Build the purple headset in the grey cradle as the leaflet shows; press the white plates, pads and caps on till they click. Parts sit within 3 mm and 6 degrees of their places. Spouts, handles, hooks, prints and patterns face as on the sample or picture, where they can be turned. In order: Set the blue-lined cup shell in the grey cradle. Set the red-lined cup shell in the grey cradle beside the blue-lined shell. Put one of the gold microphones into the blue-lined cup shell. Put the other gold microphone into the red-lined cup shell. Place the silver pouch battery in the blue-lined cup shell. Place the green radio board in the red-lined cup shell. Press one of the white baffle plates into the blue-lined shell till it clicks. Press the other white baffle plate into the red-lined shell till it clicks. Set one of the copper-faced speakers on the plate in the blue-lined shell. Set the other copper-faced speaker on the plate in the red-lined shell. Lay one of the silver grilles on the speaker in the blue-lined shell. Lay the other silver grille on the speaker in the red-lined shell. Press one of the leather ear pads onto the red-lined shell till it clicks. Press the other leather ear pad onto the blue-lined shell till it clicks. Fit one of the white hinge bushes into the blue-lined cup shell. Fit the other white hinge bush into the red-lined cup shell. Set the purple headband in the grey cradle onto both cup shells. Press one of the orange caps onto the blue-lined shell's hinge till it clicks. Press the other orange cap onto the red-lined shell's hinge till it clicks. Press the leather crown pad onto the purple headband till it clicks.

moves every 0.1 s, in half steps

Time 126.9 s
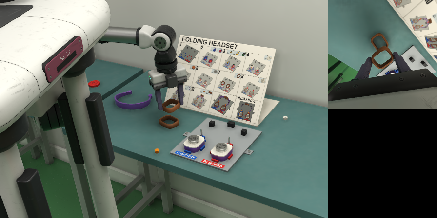C530 R486688574500600500594500534061e397623590

R550502392499488498497
R548504393500488500500
R548512397500488500497
R546520404498488501500
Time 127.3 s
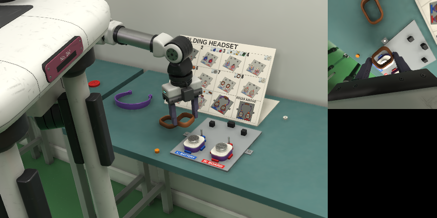C530 R496689552500600500591500542061e415621592

R534528427497490499497
R521530451499494498500
R510526477
R505516491500498500497
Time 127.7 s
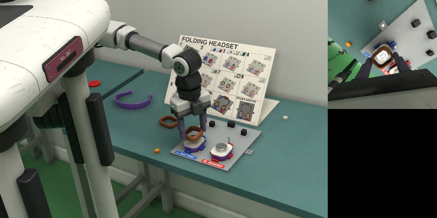C530 R501695540500600500588500547061e427622591

hold
R500502500
hold
R500500500500502500497
hold
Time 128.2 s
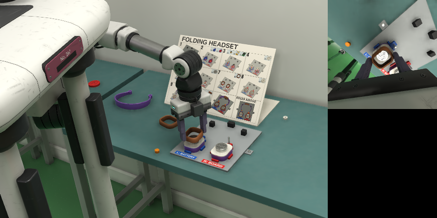C530 R501696540500600500588500547060e428623591

R500500500500500500500
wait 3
R501504502500498500500
R499508503
R498510501
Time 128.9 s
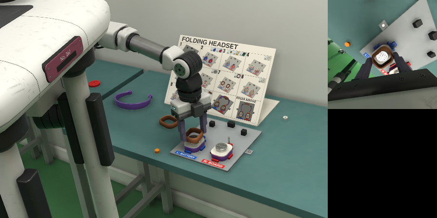C530 R501696540500600500588500548060e428623591

R499512498
R499512498
R500512500
R500512500
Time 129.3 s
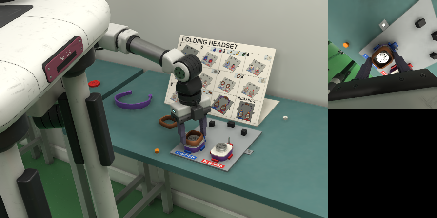C530 R501699540500600500588500548060e428624592

hold
hold
R500502500
R500502500500500500497
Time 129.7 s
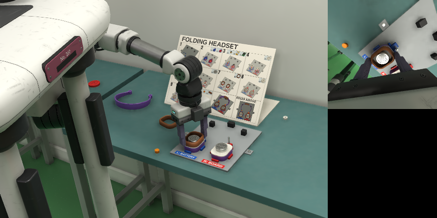C530 R501700540500600500588500548066e428625592

R500502500500500500509
hold
hold
hold
